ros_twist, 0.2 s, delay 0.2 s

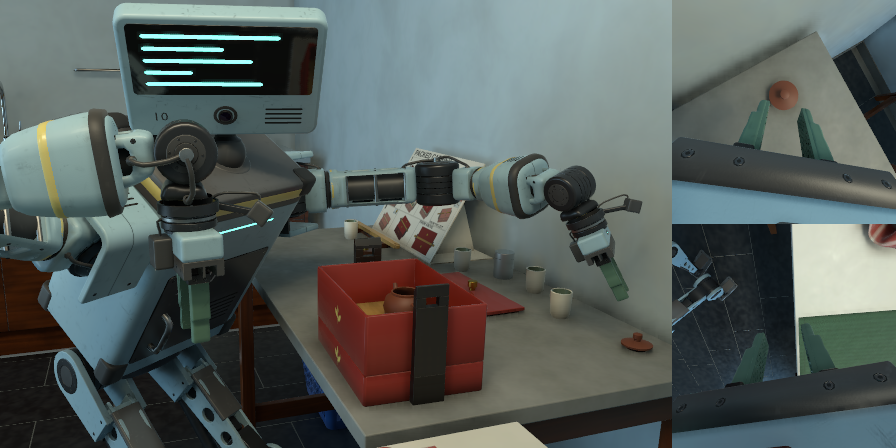R 411 -337 191, 1 0 -100, 88 -48 1, 41. L 761 379 107, 49 9 -87, 18 -98 0, 35. Base. Camera 955 -837 479, -55 81 -22, 83 56 1

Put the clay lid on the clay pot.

right_twist: {linear: {x: 0.000, y: 0.000, z: 0.000}, angular: {x: 0.00, y: 0.00, z: 0.00}}
right_gripper: {position: 0.041}
left_twist: {linear: {x: 0.043, y: 0.002, z: -0.086}, angular: {x: 0.00, y: 0.00, z: 0.00}}
left_gripper: {position: 0.035}
cmd_vel: {linear: {x: 0.000, y: 0.000}, angular: {z: 0.00}}
